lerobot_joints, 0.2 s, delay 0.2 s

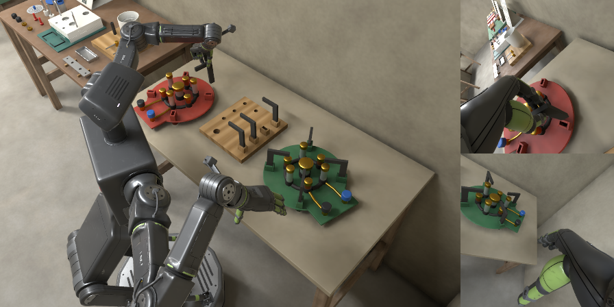R joints 63 107 -22 133 -76 83 -145, 298 -360 1154, 1 0 -100, 100 -1 1, 96, tips 15 -12 123, 21 106 124, 4 106 125, -13 107 122, -28 104 102. L joints 117 59 -116 90 75 -111 126, 466 463 1039, 1 -1 -100, 22 -98 1, 5, tips 15 -35 124, 24 -54 125, 7 -55 125, -10 -43 56, -22 -42 51. Torso joints 407. Base. Camera 42 -886 2082, 23 61 -76, 91 -41 -6
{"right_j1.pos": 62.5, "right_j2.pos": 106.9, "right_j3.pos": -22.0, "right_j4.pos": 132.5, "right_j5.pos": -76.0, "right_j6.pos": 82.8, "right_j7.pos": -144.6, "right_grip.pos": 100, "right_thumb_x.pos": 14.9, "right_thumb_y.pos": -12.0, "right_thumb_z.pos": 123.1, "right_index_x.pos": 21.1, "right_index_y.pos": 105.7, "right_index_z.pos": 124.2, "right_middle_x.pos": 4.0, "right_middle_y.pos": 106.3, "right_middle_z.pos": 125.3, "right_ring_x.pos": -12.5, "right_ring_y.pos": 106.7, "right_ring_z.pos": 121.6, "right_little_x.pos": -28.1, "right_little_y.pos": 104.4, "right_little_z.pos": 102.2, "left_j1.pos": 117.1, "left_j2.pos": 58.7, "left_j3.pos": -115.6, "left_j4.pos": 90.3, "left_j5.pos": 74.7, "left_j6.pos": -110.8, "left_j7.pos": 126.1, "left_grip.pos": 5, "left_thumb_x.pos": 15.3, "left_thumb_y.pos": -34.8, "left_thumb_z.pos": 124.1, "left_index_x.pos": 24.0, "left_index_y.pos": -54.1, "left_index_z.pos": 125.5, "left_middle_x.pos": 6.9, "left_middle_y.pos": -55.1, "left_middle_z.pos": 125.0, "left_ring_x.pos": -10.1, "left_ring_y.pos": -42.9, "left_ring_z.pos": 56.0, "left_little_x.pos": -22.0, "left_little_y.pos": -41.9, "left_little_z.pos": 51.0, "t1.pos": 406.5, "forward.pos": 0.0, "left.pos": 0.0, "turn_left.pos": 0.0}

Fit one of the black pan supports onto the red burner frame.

{"right_j1.pos": 62.5, "right_j2.pos": 106.9, "right_j3.pos": -21.9, "right_j4.pos": 132.4, "right_j5.pos": -76.0, "right_j6.pos": 82.9, "right_j7.pos": -144.6, "right_grip.pos": 100, "right_thumb_x.pos": 14.9, "right_thumb_y.pos": -12.0, "right_thumb_z.pos": 123.1, "right_index_x.pos": 21.1, "right_index_y.pos": 105.6, "right_index_z.pos": 124.3, "right_middle_x.pos": 3.9, "right_middle_y.pos": 106.3, "right_middle_z.pos": 125.3, "right_ring_x.pos": -12.6, "right_ring_y.pos": 106.7, "right_ring_z.pos": 121.6, "right_little_x.pos": -28.2, "right_little_y.pos": 104.3, "right_little_z.pos": 102.2, "left_j1.pos": 118.4, "left_j2.pos": 62.4, "left_j3.pos": -120.1, "left_j4.pos": 74.5, "left_j5.pos": 76.5, "left_j6.pos": -115.3, "left_j7.pos": 131.6, "left_grip.pos": 0, "left_thumb_x.pos": 18.7, "left_thumb_y.pos": -53.7, "left_thumb_z.pos": 117.2, "left_index_x.pos": 21.2, "left_index_y.pos": -43.4, "left_index_z.pos": 121.4, "left_middle_x.pos": 5.7, "left_middle_y.pos": -47.5, "left_middle_z.pos": 121.4, "left_ring_x.pos": -10.4, "left_ring_y.pos": -42.2, "left_ring_z.pos": 56.2, "left_little_x.pos": -21.7, "left_little_y.pos": -41.9, "left_little_z.pos": 50.9, "t1.pos": 406.1, "forward.pos": -0.2, "left.pos": 0.0, "turn_left.pos": 0.0}
